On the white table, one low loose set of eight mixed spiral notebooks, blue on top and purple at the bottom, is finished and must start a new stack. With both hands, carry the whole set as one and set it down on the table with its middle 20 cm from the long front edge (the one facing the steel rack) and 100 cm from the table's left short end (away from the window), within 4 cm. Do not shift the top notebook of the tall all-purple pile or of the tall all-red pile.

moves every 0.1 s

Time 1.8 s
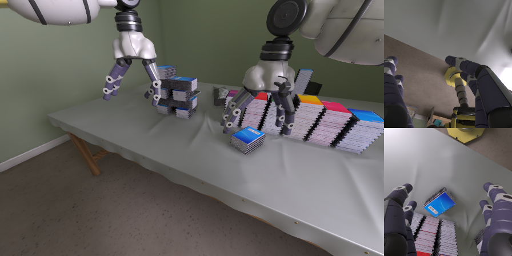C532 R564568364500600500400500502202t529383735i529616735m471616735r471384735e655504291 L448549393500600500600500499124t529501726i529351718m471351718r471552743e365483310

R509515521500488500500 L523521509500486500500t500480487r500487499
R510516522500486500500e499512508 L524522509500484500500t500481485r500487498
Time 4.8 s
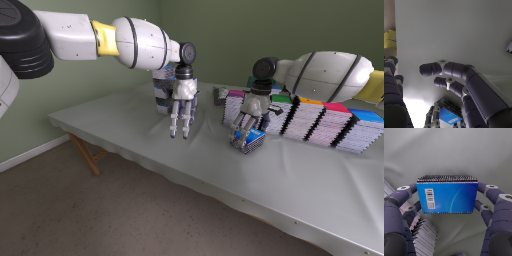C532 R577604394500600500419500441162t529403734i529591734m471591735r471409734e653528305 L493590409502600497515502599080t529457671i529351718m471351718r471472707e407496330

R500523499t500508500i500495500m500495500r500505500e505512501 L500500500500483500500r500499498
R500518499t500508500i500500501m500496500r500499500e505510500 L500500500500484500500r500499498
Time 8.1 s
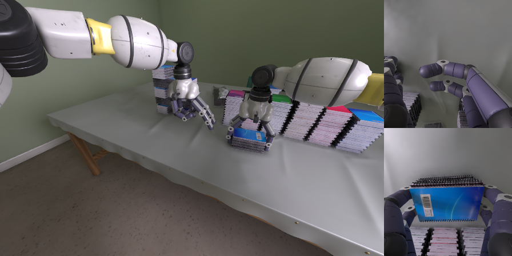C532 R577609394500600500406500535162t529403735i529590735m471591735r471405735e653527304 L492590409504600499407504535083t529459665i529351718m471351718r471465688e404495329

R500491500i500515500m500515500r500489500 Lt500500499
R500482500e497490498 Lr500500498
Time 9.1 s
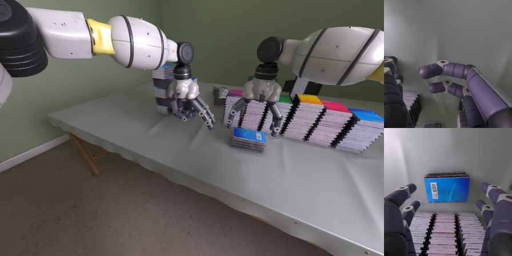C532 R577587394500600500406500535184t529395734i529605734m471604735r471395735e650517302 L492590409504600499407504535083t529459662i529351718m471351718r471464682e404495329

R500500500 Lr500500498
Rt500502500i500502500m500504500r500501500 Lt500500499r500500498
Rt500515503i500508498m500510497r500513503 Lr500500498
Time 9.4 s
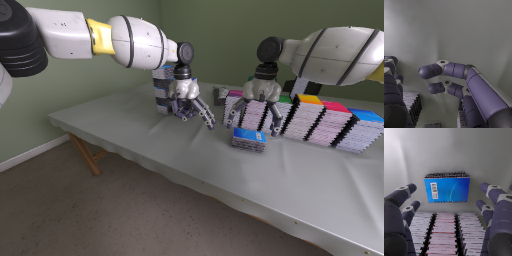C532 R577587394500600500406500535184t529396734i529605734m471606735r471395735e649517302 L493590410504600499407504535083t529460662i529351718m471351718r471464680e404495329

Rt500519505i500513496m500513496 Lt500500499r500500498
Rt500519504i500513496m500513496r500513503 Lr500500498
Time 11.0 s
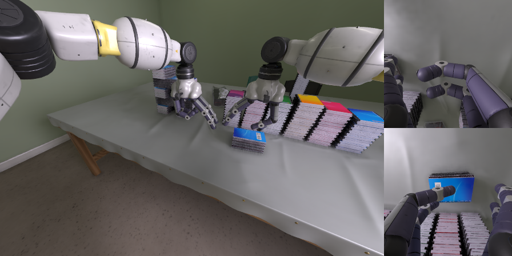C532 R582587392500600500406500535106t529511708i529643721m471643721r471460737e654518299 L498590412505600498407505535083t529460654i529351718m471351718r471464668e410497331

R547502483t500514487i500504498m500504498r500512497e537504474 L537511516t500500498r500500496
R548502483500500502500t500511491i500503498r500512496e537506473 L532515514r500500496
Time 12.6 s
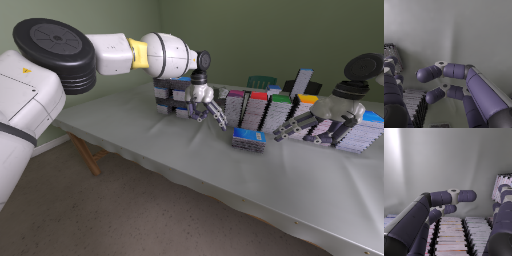C532 R642598369496600502407496535076t529548678i529649718m471649718r471514712e694532262 L512598418504600499407504535083t529460652i529351718m471351718r471465656e426507335

Rt500500492r500509493
R499503500t500500495r500509493 L501503499500500501500
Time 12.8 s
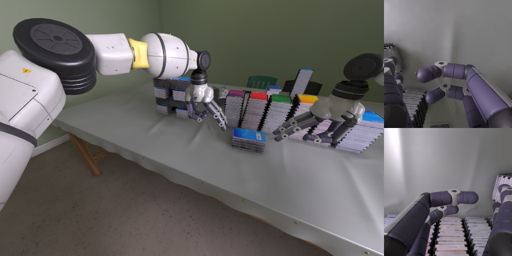C532 R642598369496600502407496535076t529548671i529649718m471649718r471520708e694532262 L512598418504600499407504535083t529460652i529351718m471351718r471465656e426507335

R498508501499500499500r500508492 L502508498
R497515503499499497500r500508492 L504515497501499503500
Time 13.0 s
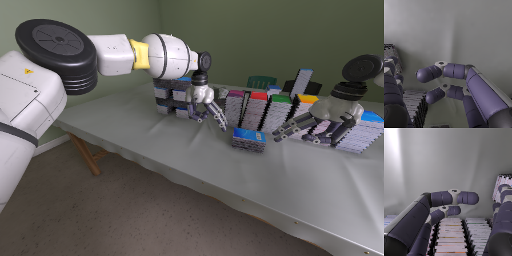C532 R641600370497600501407497535076t529548669i529649718m471649718r471525703e694533263 L513599418503600499407504535083t529460652i529351718m471351718r471465656e427507335

R495521505498499496500t500499498r500508492 L505521497502499505500
R495523505498499495500t500497500r500506493e492500512 L507524495502499505500e510507502
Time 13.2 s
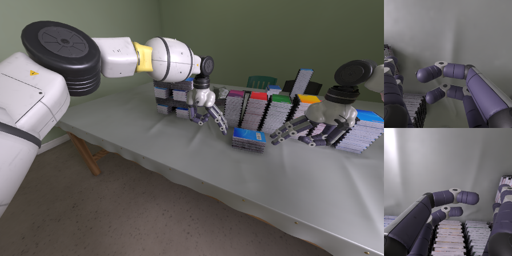C532 R640604370500600500406500535076t529547668i529649718m471649718r471530698e692533266 L513604417500600500406500534083t529460652i529351718m471351718r471465656e430508335

R495524505499499495500t500496502r500504495e493499511 L507524495502499504500e506512505
R493519504499499496500t500496502r500502496 L507519495502500504500e507512505
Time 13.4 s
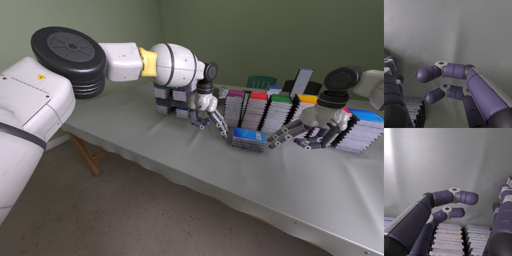C532 R639609371504600498406504534079t529545669i529649718m471649718r471533694e691533268 L515609416496600501406496533083t529460652i529351718m471351718r471465656e432510336

R494513503499499496500t500497500r500501496 L508513496502500504500
R492506503500500497500r500501496 L509506497501500503500
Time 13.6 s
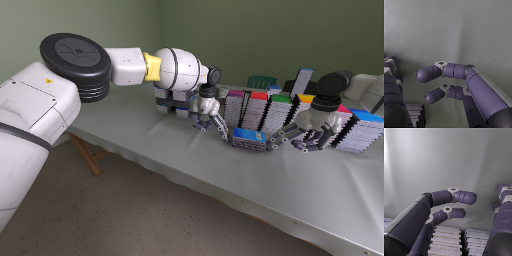C532 R638613372507600497406507533081t529543669i529649718m471649718r471534692e689533271 L516613415493600502406493533083t529460652i529351718m471351718r471466656e434512337

R489502503500500498500t500499498r500501496 L510502497501500502500
R489502503t500500497r500501496 L511502497
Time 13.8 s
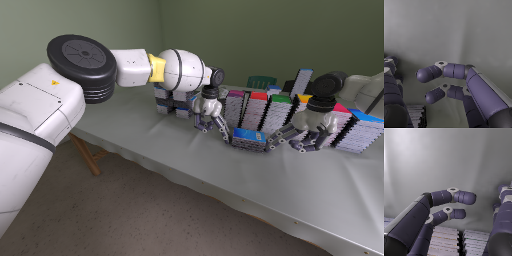C532 R636613373508600497406509533082t529542668i529649718m471649718r471535689e687533273 L519613415492600503406491533083t529460652i529351718m471351718r471466656e437513336

R491504503500500501500i500500499m500501500r500501496 L509504497500500498500
R492507503501500504500t500500497i500502498r500501496 L508507497498500495500i500499500m500499500
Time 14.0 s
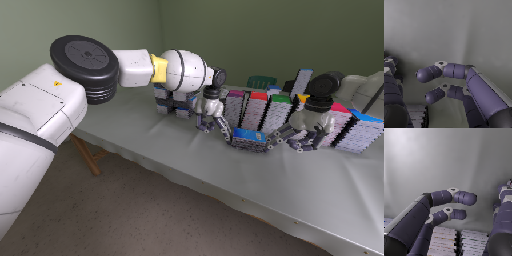C532 R634614374507600497406508533079t529542666i529647719m471648718r471535687e687533274 L521614414493600503406492533083t529460652i529351718m471352718r471466656e437513337

R492511503502500507500t500500497i500505496m500502499r500500496 L508510497497501493500
R491513503503500508500i500511492m500507495r500500496 L509513496497501492500i500496497m500493496
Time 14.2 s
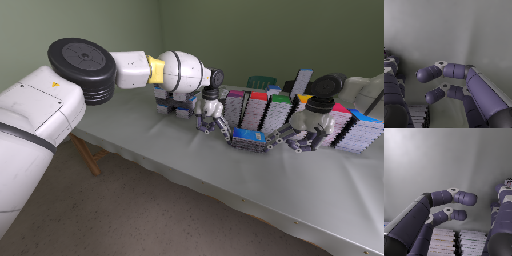C532 R633615374501600499406502533075t529542664i529642722m471644722r471536684e689535272 L522615414498600501406498533079t529460652i529355721m471357722r471466656e434515338

R489514504504500509500t500500497i500511492r500500496 L511514495497500491500i500491493m500489492
R487512504503500509500i500511493r500501496 L512513495496500491500i500490493m500489493
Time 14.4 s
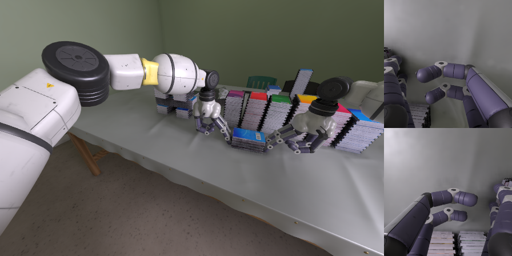C532 R632618375494600503406493533070t529542663i529638723m471639724r471536681e692539269 L523617414506600499406506533075t529460652i529359723m471361725r471466656e428516340

R487509504502501508500t500499498i500512493m500512493r500501496 L513510495496501492500i500489493m500488493
R487502504502501506500t500499498i500512493m500512493r500500496 L513502494497501494500i500488493m500488493
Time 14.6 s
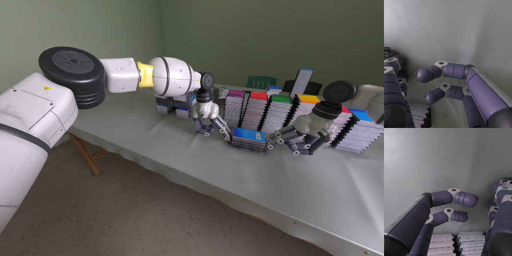C532 R630619375486599505407486533066t529542662i529634726m471635727r471536679e694542266 L524619413513599496407514533071t529460652i529363725m471365727r471466656e424519341

R489493504501500503500t500499497i500512493m500512493r500500496 L511493494498501496500i500488493m500488493
R491485503t500500497i500512493m500512493r500500496e495491505 L511486494i500488493m500489493
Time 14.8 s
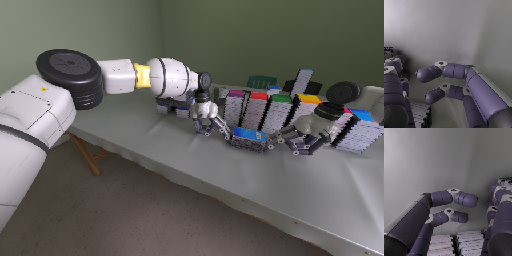C532 R629619375484598506407483532064t529541660i529631727m471631729r471536676e695543264 L525618413516599494407517532068t529460652i529367727m471368729r471466656e422519341

R492479503500501500500t500500497i500512493m500512493r500500496e495488504 L509481495i500488493m500488493
R493480502e496490503 L508481495i500488493m500488493
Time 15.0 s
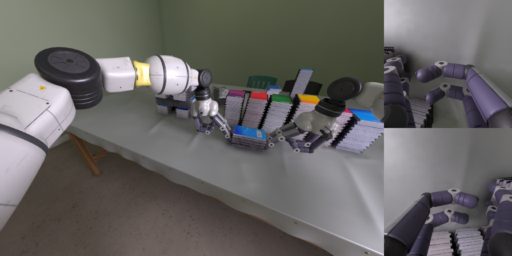C532 R629615375484599506407483532062t529541658i529629728m471630729r471536673e695540265 L525615413516599494407517533066t529460652i529369728m471370730r471466656e423518341

R494484502 L508484496i500488493m500488493
R494490502 L507491496
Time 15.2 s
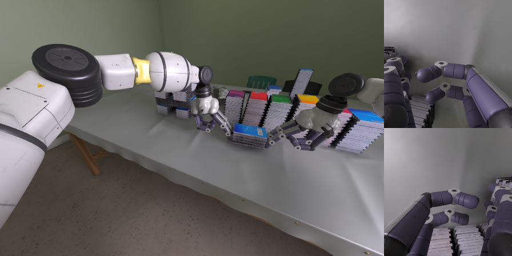C532 R629612375484599506407483532062t529541657i529628728m471629730r471536672e694539265 L525612413516599495407517532065t529460652i529369729m471371730r471466656e423517340

hold
hold
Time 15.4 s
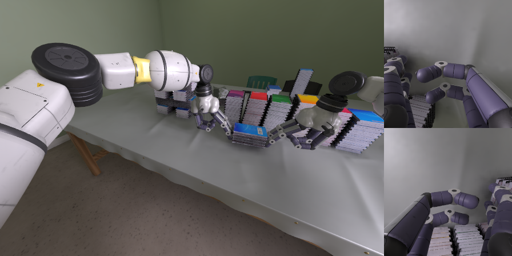C532 R629611375485599505407484532062t529541657i529628728m471629730r471536672e694539265 L525611412515599495407516533064t529460652i529370729m471372730r471466656e424516340

R493498502
R489500503501501503500 L505500496499501497500
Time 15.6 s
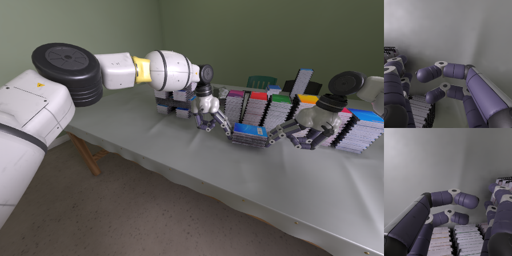C532 R629611375485599505407484533061t529541657i529628728m471629730r471536672e694539266 L525611412515599495407516533064t529460652i529371729m471372730r471466656e424516340

R483502505502501505500 L503503497498501495500
R475501507 L495502499
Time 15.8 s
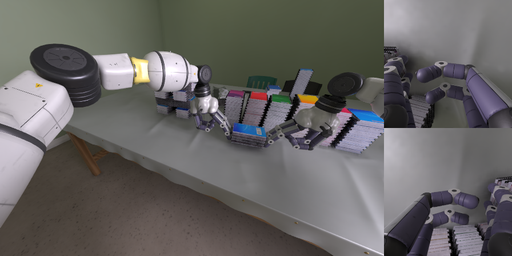C532 R627612376482598506407481533059t529541657i529626729m471627731r471536672e694540266 L524612413517598494407518532061t529460652i529373730m471375731r471466656e421517341

R469498508501500503500 L486500500499501497500
R460496509e486493519 L477497502
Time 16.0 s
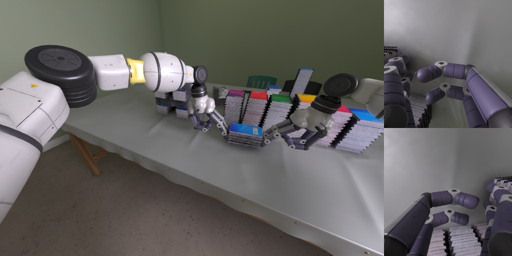C532 R622613377481598506408480533058t529541657i529625729m471626731r471536672e692540268 L520612414518598494407519532060t529460652i529374731m471376732r471466656e417517341

R454496511e482490523 L470498504
R448497513e479493527 L464499506
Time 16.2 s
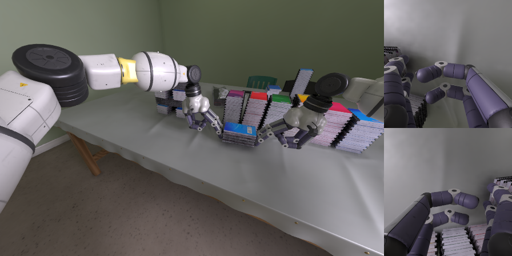C532 R614612379481598506408480533058t529541657i529625730m471626731r471536672e689538272 L512612416519598494407520532060t529460652i529374731m471376732r471466656e410517341

R444497514e476492529 L459498507i500488494m500488494
R443497513e474493530 L459498506
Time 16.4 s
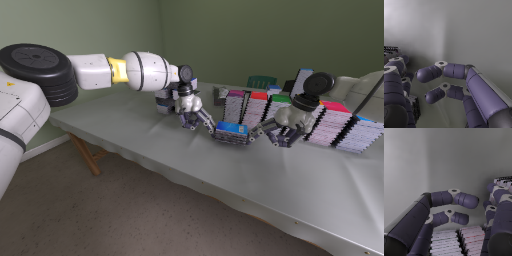C532 R603612382482598506407481533058t529541657i529625729m471626731r471536672e684536278 L502612418519598493407520532059t529460652i529375731m471376732r471466656e402517341

R443496514e472493530 L458498507
R445496513501500502500e473494527 L458498507i500488494m500488494
